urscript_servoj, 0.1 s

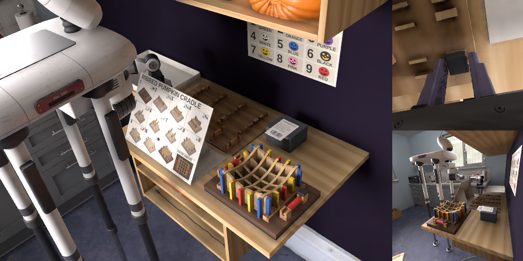R joints -95 82 95 127 92 87 61, 563 164 32, -1 -14 -99, -100 6 0, 28. Torso joints 675. Base. Camera -325 -1027 1034, 52 59 -62, 68 -72 -11
servoj([-1.6622, 1.4292, 1.6547, 2.2223, 1.6144, 1.5253, 1.0688])
rq_move(191)
set_torso([0.675])
set_base([0.000, 0.000, 0.0000])

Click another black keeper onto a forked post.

rq_move(255)
set_base([0.000, 0.000, 0.0001])
